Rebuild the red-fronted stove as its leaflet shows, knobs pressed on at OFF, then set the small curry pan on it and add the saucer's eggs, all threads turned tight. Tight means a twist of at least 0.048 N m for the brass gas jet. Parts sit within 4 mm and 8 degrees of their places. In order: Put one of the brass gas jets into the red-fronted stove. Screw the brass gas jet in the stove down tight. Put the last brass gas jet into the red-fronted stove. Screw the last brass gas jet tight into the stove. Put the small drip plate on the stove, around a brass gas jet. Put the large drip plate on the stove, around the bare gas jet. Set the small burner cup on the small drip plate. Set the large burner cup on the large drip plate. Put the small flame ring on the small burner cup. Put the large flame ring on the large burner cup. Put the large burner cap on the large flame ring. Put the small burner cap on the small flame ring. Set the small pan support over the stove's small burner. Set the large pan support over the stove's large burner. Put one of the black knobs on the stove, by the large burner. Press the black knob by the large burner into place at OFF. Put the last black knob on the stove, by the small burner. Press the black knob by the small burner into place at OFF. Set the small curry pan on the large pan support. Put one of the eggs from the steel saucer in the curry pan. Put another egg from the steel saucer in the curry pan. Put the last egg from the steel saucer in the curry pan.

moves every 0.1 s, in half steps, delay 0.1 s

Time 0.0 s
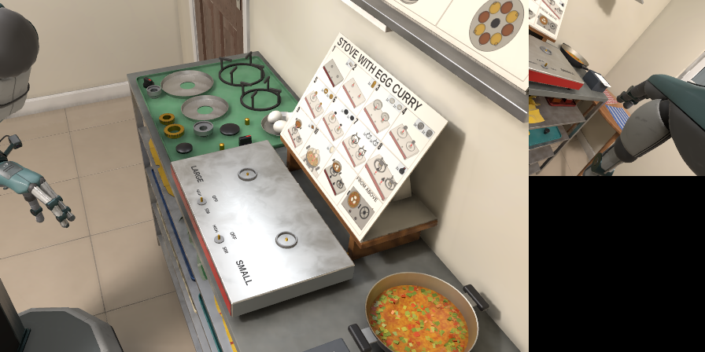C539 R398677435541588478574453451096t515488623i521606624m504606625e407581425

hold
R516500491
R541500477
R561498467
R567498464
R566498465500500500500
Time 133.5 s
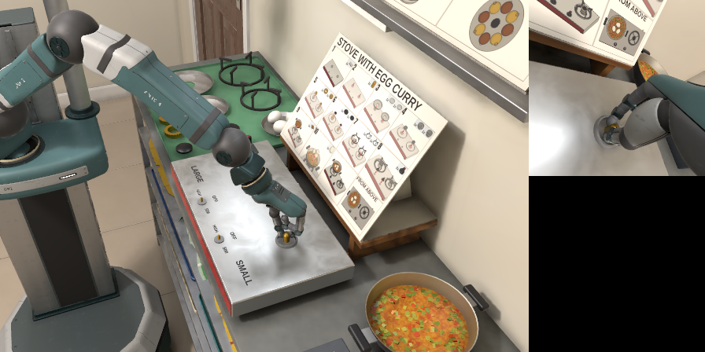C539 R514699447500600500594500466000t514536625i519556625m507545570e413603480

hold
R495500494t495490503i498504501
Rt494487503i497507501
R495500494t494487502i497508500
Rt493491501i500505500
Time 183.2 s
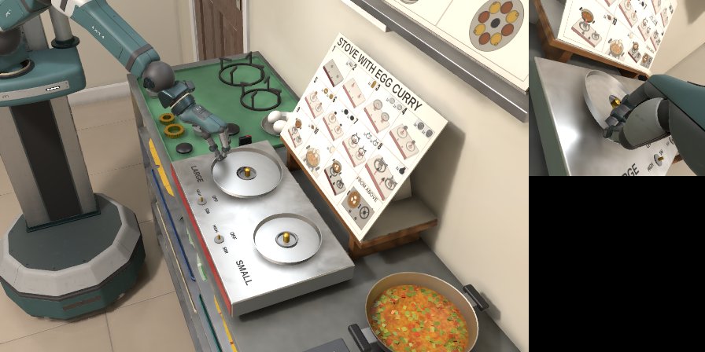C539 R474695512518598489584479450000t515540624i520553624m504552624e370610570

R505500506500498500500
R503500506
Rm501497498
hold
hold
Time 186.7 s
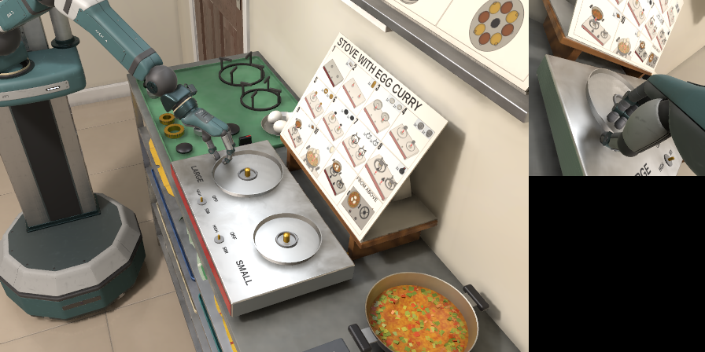C539 R474699515518598490584479451016t515531624i521562625m504562625e372611570

R500470500
R494456508t500501500
R486458520500498500500
R473470545500496500500t500489500i500512500m500513500
R461482570500492500500t500480500i500521500m500518500
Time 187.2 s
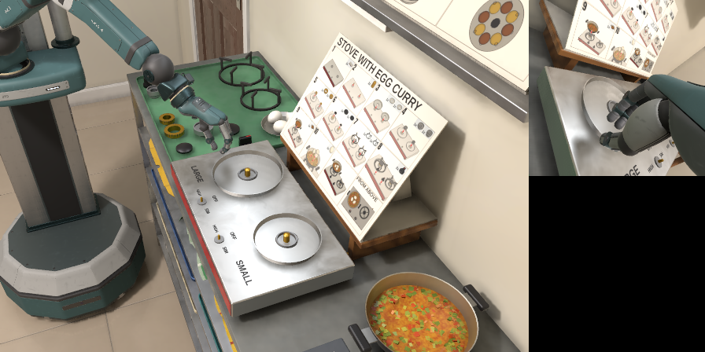C539 R473691517518598490585479451017t515530625i521563625m504562625e369607572

R447492588500490503500m500518500
R444498596501490504500i500510500m500511500
R444504599503490506500
R445508598504490507500
R445510598504488507500
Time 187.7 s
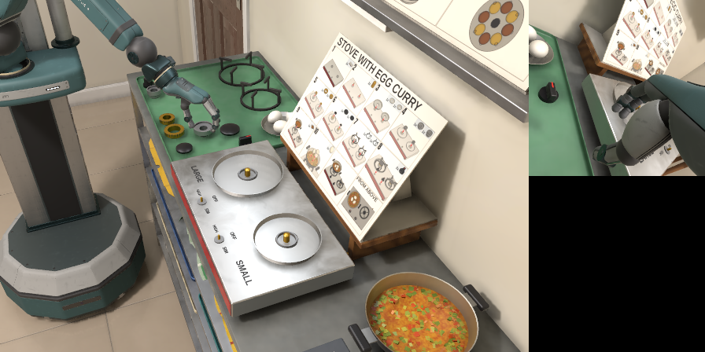C539 R459690540517598492589481459057t515511625i521583625m504583625e360593582

R445512600504488507500
R445512600505486509500
R445512600504486510500
R446514599504484510500
R445514600504484510500
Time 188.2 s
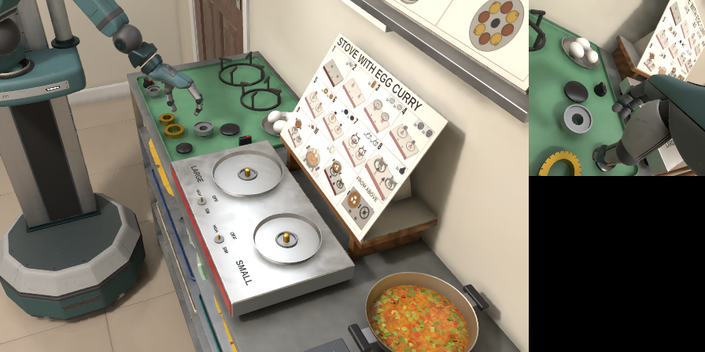C539 R445693565512599496594488469058t515510625i521583625m504583625e350585591

R445514600504482510500
R446514602502482509500
R446514602502480509500
R446514602502480509500
R446514602502478509500
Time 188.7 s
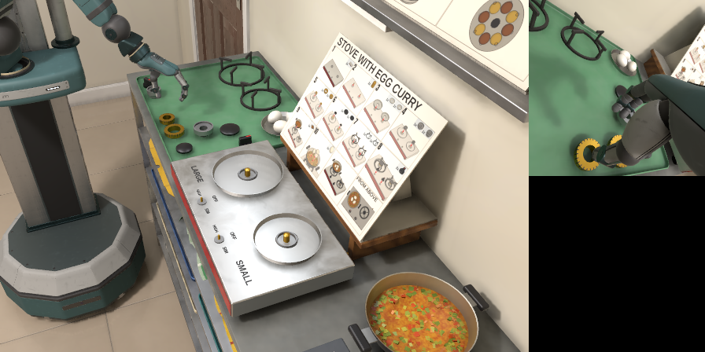C539 R432697587506600499598494483058t515510625i521583625m504583625e342580599

R445516603503478506500
R445514603503476506500
R446512602501476504500
R452510594501476504500
R460508579501480501500
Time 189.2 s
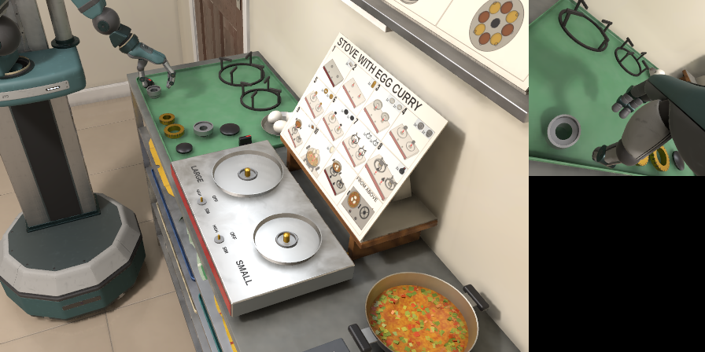C539 R418700611501600500600499502058t515510625i521583625m504583625e336578606

R473504554501486501500
R486502529
hold
hold
hold
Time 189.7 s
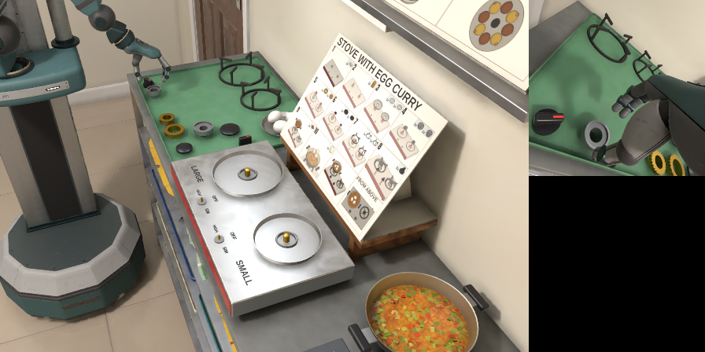C539 R412701622500600500599500513058t515510625i521583625m504583625e333577608

hold
R501518501
R501538501
R501544501
R500538500
R500528500
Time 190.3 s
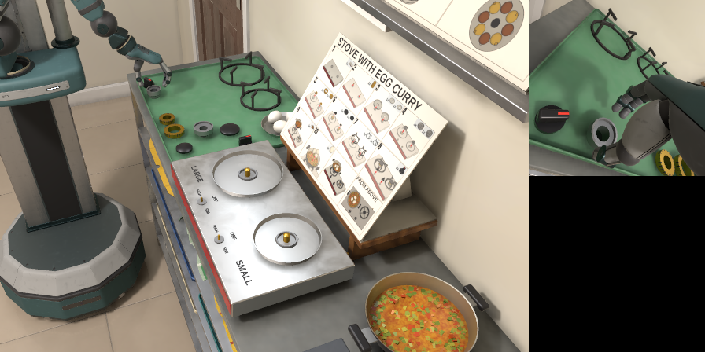C539 R412707622500600500599500513058t515510625i521583625m504583625e339579609

R500520500
R500512500
hold
hold
Rt500506500i500495500m500495500
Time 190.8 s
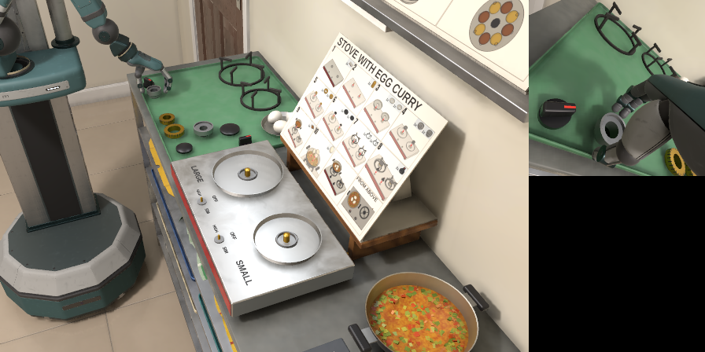C539 R412712622500600500599500513058t515510625i521583625m504583625e344581610

hold
Ri500495500m500495500
Rt500504500i500495500m500495500
Rt500504500i500495500m500495500
Rt500504500i500495500m500495500
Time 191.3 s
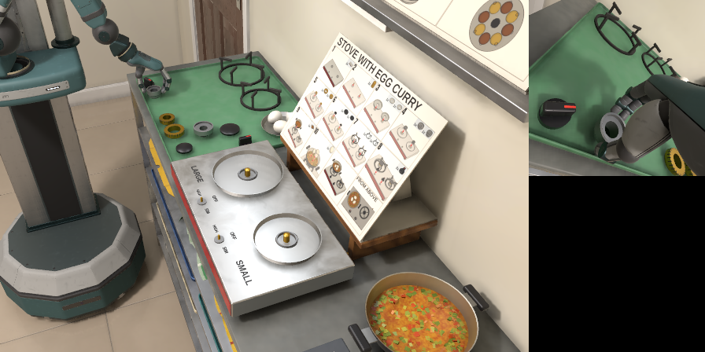C539 R412712622500600500599500513044t515517625i521576625m504576625e344581610

Rt500499500i501500500m500498500
Rt500505499i500498499
Rt501510498i500495499m500498499
Rt501514498i499492499m500496499
hold
Rt501513498i499491499m500494499
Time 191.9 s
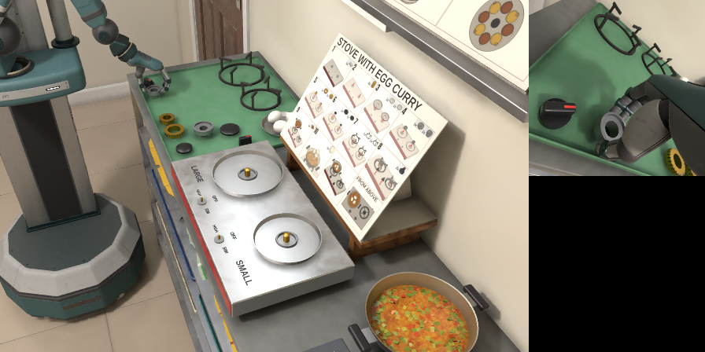C539 R412712622500600500599500513040t515519624i521574625m504575626e344581610

hold
Rt500513498
Ri500491498
R500498500
R500494500
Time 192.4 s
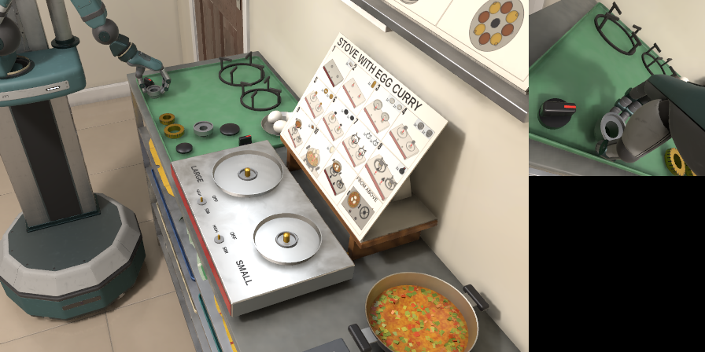C539 R412712622500600500599500513040t515519624i521573625m504574626e344581610

R500488500
R500478500
R500468497
R509462486500504500500
R523460469500508500500
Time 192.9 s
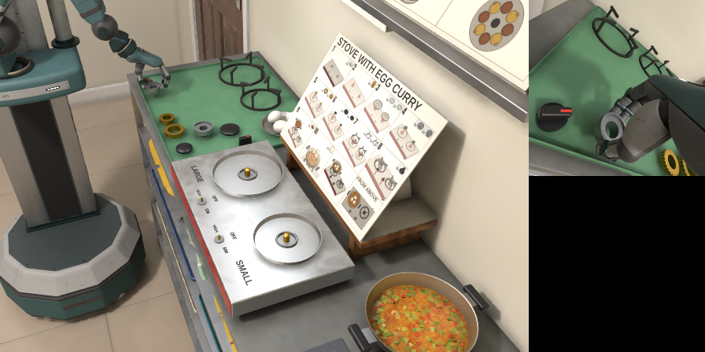C539 R412708622500600500599500513040t515519624i521573625m504574626e340579609

R541462444500516500500
R554466422500522500500
R562472410500524500500
R563476406500522500500
R565480404499520499500
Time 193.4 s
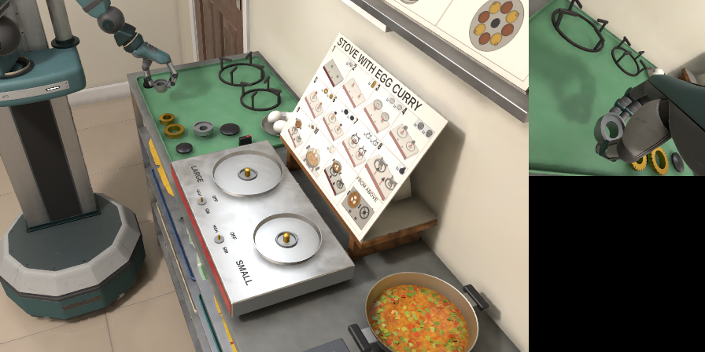C539 R421699610500600501600500500040t515519624i521573625m504574626e338578605

R565482402499520499500
R565484402499520499500
R565484402500518500500
R563486403499516499500
R563488403499516499500
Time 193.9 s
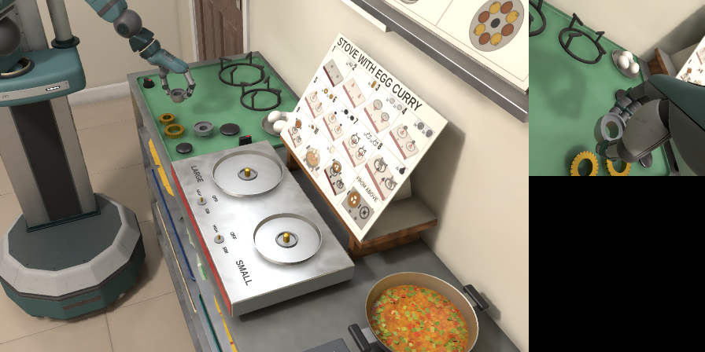C539 R439694585500600501598500481040t515519624i521573625m504574626e346582599

R565488404499516499500
R566488403500514500500
R565488404499512499500
R563488403499512499500
R565486404499512499500
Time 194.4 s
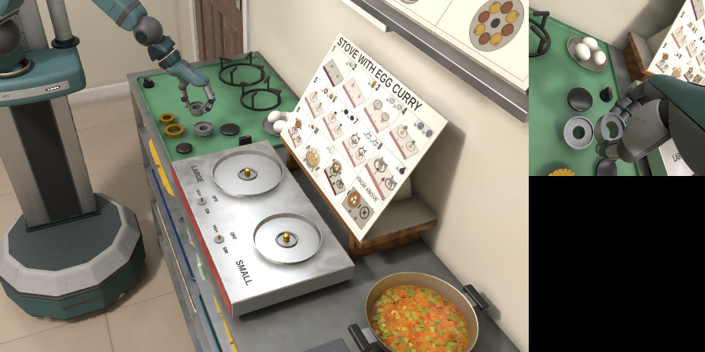C539 R456691561500600500595500468040t515519624i521573625m504574626e358590590

R565488404499512499500
R563488406499510499500
R563488406499510499500
R563486409499510499500
R561486413499508499500
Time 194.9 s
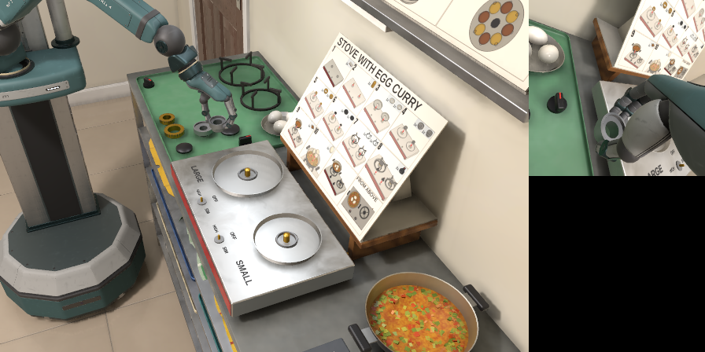C539 R473688538500600500591501459040t515519624i521573625m504574626e370603579

R552488426499506499500
R539490441499504499500
R522494467
hold
hold
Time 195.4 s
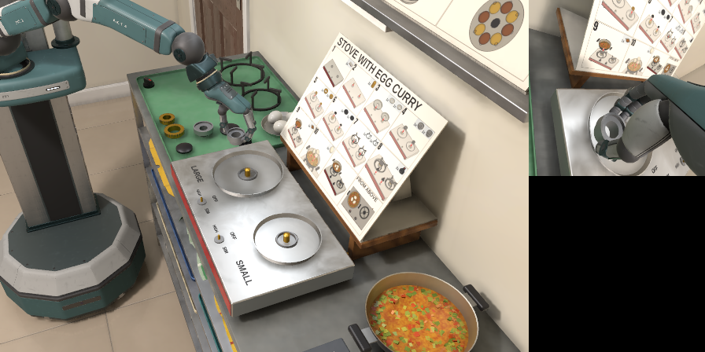C539 R484685521499600500589501455040t515519624i521573625m504574626e379621571

hold
hold
B506500500
B516500500
B528500500
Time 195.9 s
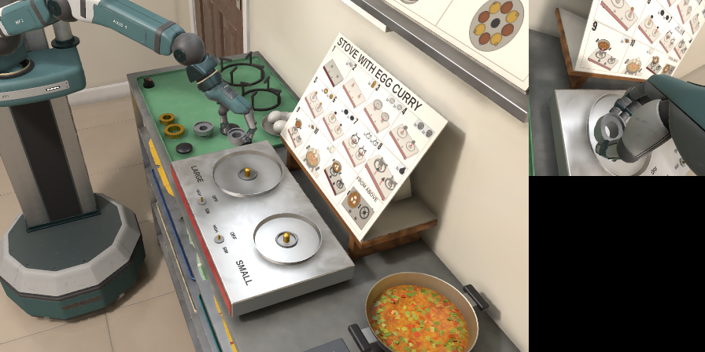C539 R484685521500600500589500455040t515519624i521573625m504574626e379621570

B539500499
B549500499
B557500499
R500500497 B563500499
B568500498
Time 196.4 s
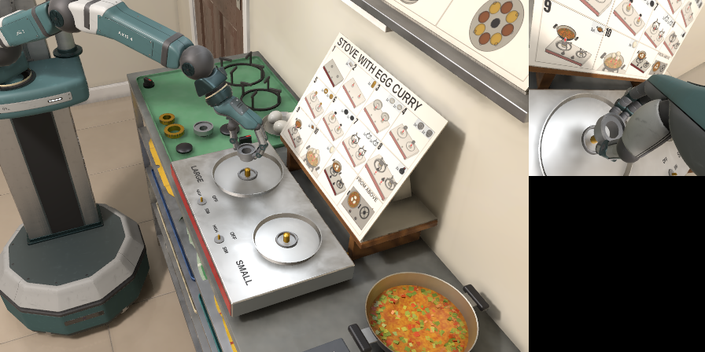C539 R492685501500600500589500455040t515519624i521573625m504574626e387621551

B570500498
B571500498
B568500499
B564500499
B557500499
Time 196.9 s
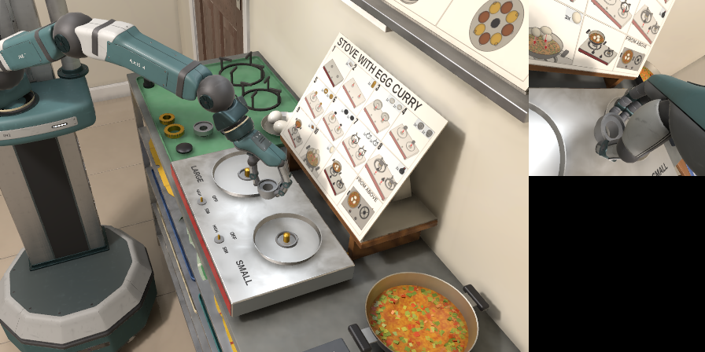C539 R505685467500600500589500454040t515519624i521573625m504574626e400621518

B550500499
B540500499
B529500499
B517500500
hold
